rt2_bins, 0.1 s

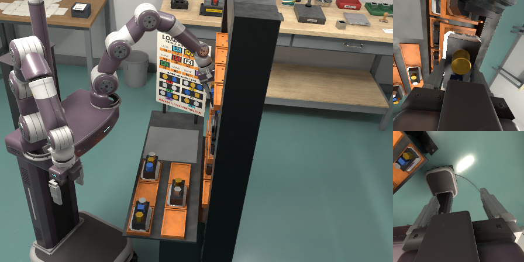R 275 -289 360, 0 1 -100, -1 -100 -1, 94. L 432 512 382, 37 17 -91, 83 38 41, 56. Base. Camera 1048 -1012 1399, -33 72 -60, 88 46 7

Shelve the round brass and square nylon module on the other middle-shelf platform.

0 128 128 128 128 128 128 0 127 128 123 128 128 128 131 128 128 128
